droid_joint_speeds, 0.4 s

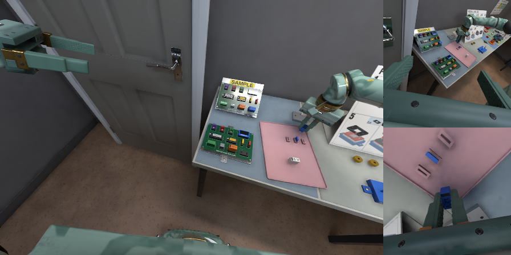R joints 96 48 -112 62 -103 82 -148, 569 -425 36, -1 -1 -100, 68 74 -1, 14. L joints 22 80 11 124 -68 65 -41, 418 247 373, 38 -85 -37, -87 -46 16, 110. Torso joints 307. Base. Camera 153 7 513, 61 6 -79, 10 -100 0

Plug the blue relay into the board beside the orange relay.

[0.25, 0.17, -0.01, 0.68, -0.21, 0.16, 0.86, 1.00, 0.00, 0.00, 0.00, 0.00, 0.00, 0.00, 0.00, 0.00, 0.000, 0.000, 0.000, 0.000]
